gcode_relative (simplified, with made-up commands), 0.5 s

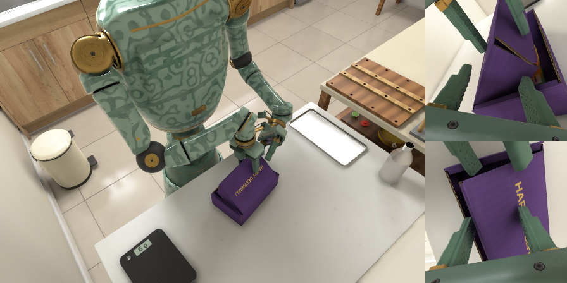R 355 47 131, 11 2 -99, 98 18 11, 55. L 355 116 112, 43 -87 -24, -65 -12 -75, 61. Base. Camera 801 -361 1001, -54 33 -77, 59 80 -7

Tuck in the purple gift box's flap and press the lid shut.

T1 G91 G1 X-9.5 Y-1.4 Z-18.7 A1.9 B-10.5 C-0.1 S52.2
T2 G91 G1 X0.1 Y-0.3 Z-0.1 A0.0 B0.0 C0.0 S61.9
